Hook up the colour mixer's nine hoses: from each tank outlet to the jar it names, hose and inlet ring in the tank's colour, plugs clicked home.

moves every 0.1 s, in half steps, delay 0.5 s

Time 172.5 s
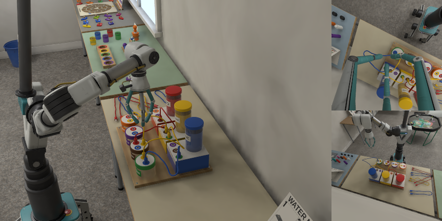C532 R466717566501598482482518597029t500479699i518510698m482511698e406658513

R497498477492504497500e486484508
Re487484510
R496498495
Ri500501500
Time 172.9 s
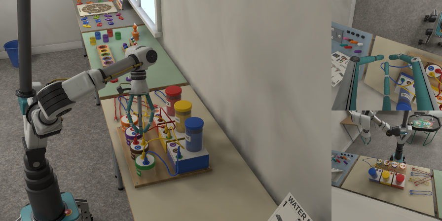C532 R466715548501592461496539592020t500482699i514508698m487508698e402654514

hold
hold
hold
B501502501
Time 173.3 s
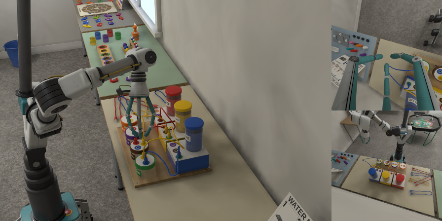C532 R466714543501590456499544590027t500480699i518510699m483510699e399652515

B502508503
B504516507
B507525511
B509533514
B511540517
